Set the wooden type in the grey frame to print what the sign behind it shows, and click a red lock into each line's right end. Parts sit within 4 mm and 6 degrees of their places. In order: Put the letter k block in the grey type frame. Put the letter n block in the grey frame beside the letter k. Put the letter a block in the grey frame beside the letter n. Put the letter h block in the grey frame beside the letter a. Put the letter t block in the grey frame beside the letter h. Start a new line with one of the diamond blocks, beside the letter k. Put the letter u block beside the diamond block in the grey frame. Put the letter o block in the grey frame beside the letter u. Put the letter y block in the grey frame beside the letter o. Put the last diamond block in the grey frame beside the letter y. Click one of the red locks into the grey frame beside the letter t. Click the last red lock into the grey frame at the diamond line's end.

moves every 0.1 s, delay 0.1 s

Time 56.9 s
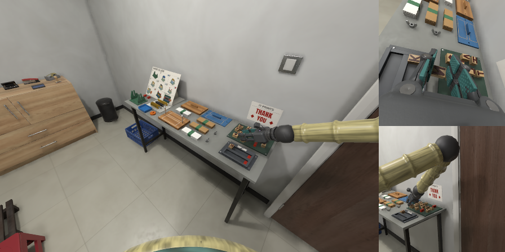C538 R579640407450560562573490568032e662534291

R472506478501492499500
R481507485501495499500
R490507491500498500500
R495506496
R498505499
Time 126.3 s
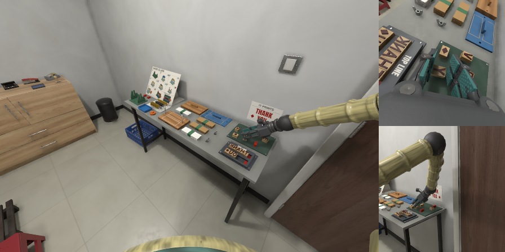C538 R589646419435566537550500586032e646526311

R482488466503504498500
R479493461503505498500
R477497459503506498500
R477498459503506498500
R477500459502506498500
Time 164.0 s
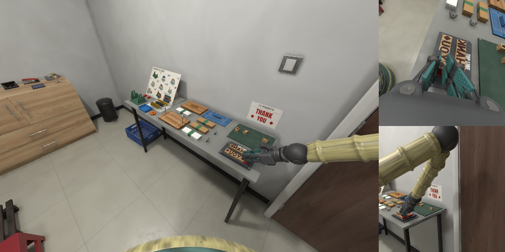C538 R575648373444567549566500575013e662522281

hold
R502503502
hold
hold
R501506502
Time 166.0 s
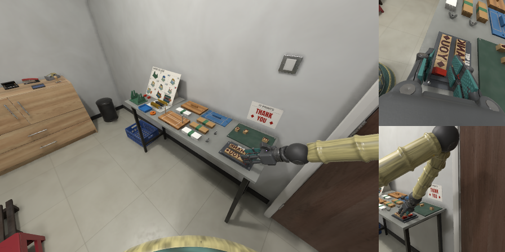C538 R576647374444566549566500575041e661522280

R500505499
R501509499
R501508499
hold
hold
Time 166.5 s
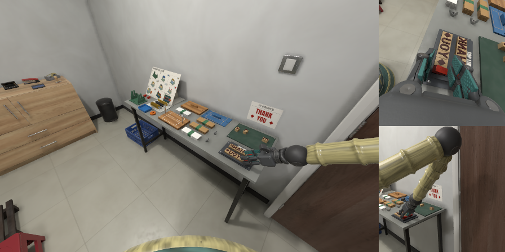C538 R576650373444566549566500576042e663527280

hold
hold
R499501500499500500481
hold
hold
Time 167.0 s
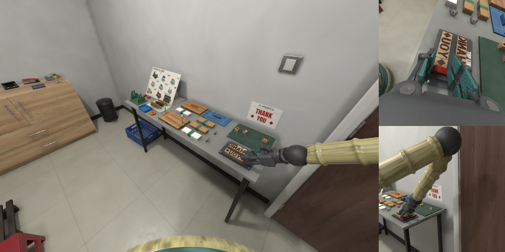C538 R576649374444566549566499575031e663527280

hold
hold
hold
R499501500500500500490
R499499500500500500490
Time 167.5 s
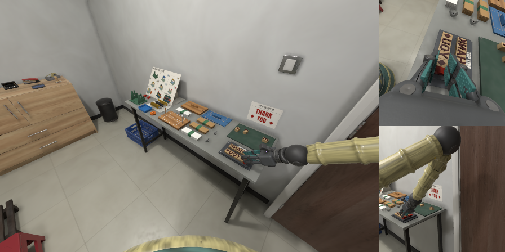C538 R576649373444567549566499575023e663525280

R500498500499500501490
R501502501499500500492
R501502502500500499493
R502503502500500499495
R502505503
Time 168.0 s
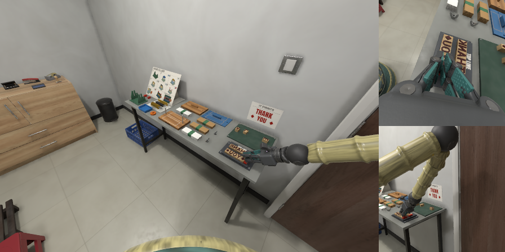C538 R576647373443566549565500576005e662522281

hold
hold
R501499502
R500494501
R500495501
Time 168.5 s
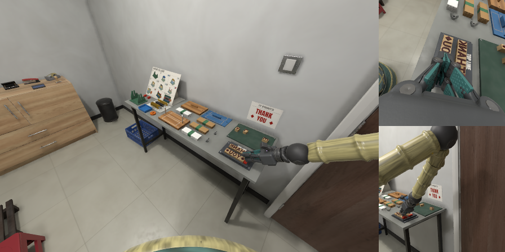C538 R575646373443567548565501576002e660520281

R499497499501500500495
R499501499
R500503500
hold
hold
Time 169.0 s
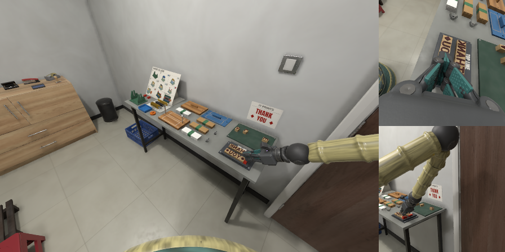C538 R575646373443566549565500576000e661521280

R501497502
R502496504499500499540
R501497503499500499540
R500499501500500500540
R500500499500500500520
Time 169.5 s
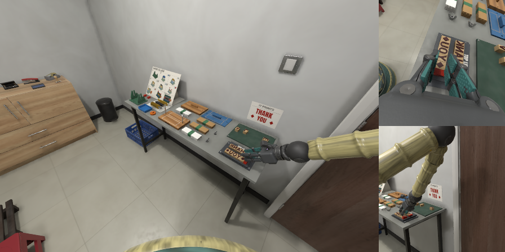C538 R576645374444567548565500576038e658517282

R501500500
hold
hold
hold
hold
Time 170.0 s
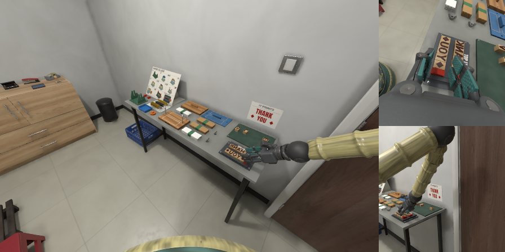C538 R576645374444567548565500576044e658517282

hold
hold
R501501501497501503494e486487513
R502502503493501506500e468472529
R502502504491500508500
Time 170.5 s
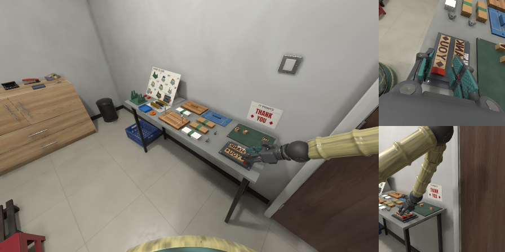C538 R577646374442567547566505575038e655515284

R501502503491499508500
R503502503491500508500
R504503503492500507500
R502502502495500504500
hold
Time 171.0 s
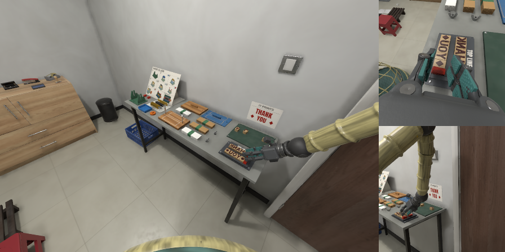C538 R578647376433565536563525573038e637503301

hold
R499504500
R499508500
R499508499
R499504499
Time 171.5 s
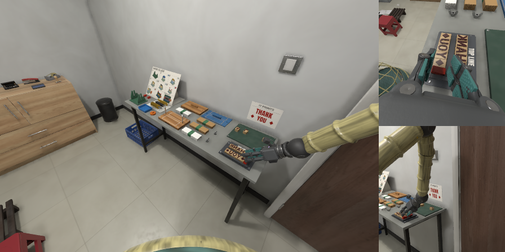C538 R578649376433565536564526573038e637504303

R499502499
R499501500
hold
hold
R499500500500500500485
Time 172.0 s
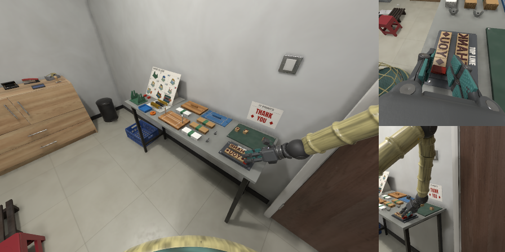C538 R578650376433565536564526573038e638506303

hold
hold
hold
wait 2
R500497500
R501495500
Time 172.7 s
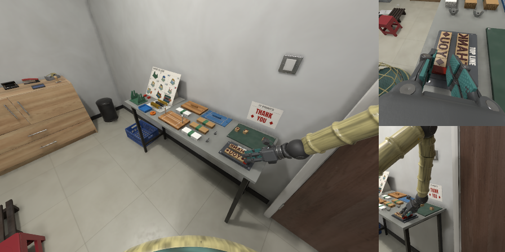C538 R578650376433565536564526573033e638506303

R501492501
R500491501501500499500
R499492499506500495500
R498494496511500492500
R498496494512500490500
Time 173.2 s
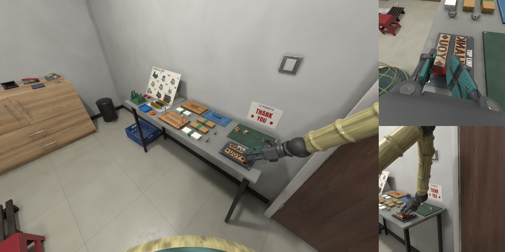C538 R579647376435566538564521574033e639504299

R497498495511500490500e547534458
R496499496509500491500e548545457
R497499496508500493500
R498499495507500494500
R498499497507500495500
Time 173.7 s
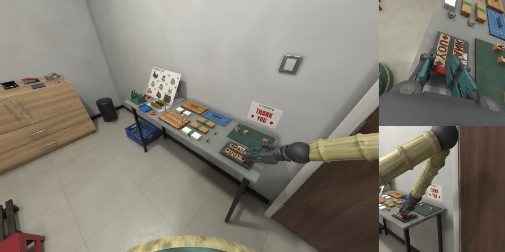C538 R577646374446567551566496575033e663523277

R498499499505500496500
hold
hold
hold
hold
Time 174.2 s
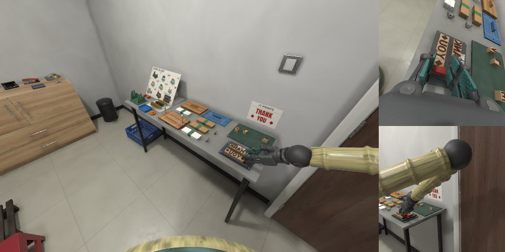C538 R576645373449566555565487575033e673539267

R498503499503500498500
R497505499505500495500
R497504500504500496500
R497503502
R496504502
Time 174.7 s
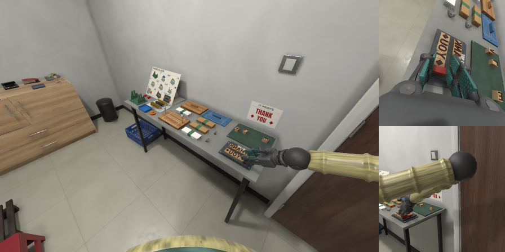C538 R575647373452566558564481574033e676551264

R497504500
R498503497
R498502497500500501500
R500504500496500504500
R501505502492500507500
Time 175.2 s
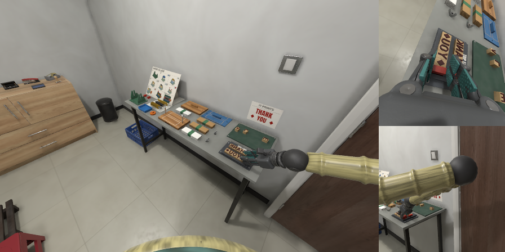C538 R575649372453566559565480574033e678555263

R501506502492500506500
R500504502495500504500
R500502501
hold
hold
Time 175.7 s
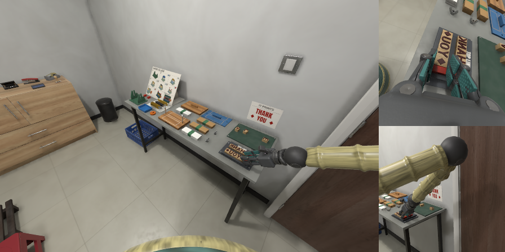C538 R576651374447567552565493575033e670537275

R500505500
R499508499
R499510499
R499511500
R500511500
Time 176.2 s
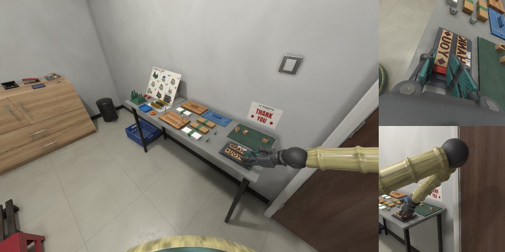C538 R576651374447566553565493575033e671539274

R499510500
hold
hold
R499507500
R500503499
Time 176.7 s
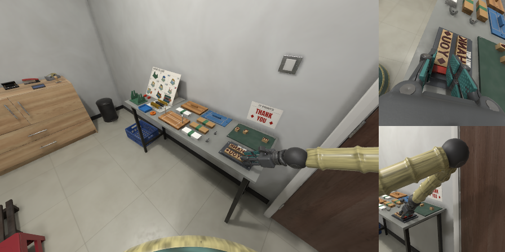C538 R576651374446566552566494575033e671539274

R500501499
R500499499
R500498499
hold
hold
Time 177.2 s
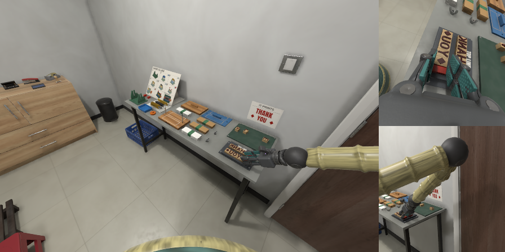C538 R576651373446566552566494575033e670537274

R500498499500500500510
R500498499500500500508
hold
hold
hold
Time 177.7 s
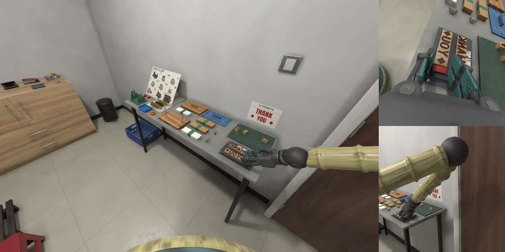C538 R576651373446566552566494575041e670537274

hold
hold
R499491500
R500481499500500499515
R504472495
R509466489500499500540
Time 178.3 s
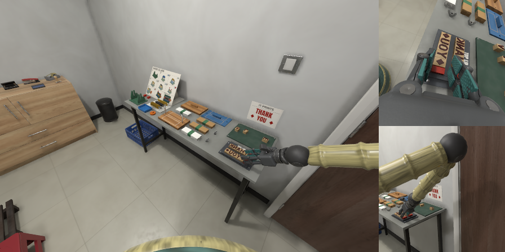C538 R576647373447567552566494575043e667531274

R515463484500500500540
R519463481500500500540
R520468480500500500521
R518475483
R512484488e471467495
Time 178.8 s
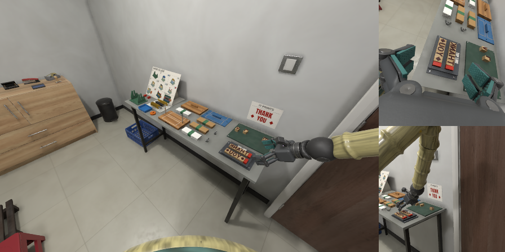C538 R585628365447566552566494575112e648495267

R507490493e476476502
R502496497e486488503
R500499499e495496502
Re499499501
hold
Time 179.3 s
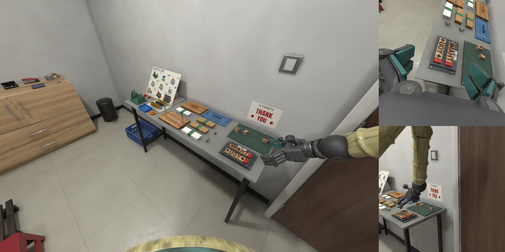C538 R589623361447566552566494575112e638485266

hold
hold
hold
hold
R499500500
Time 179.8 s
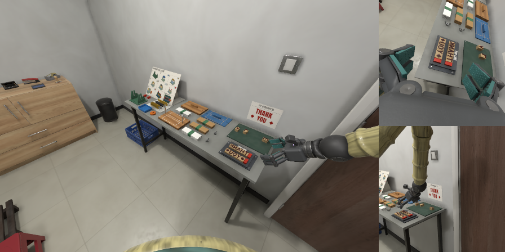C538 R589623361447567552566494575112e638485266

hold
hold
hold
hold
hold
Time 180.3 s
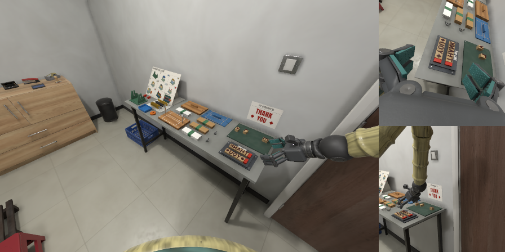C538 R589623361447567552566494575112e638485266

done
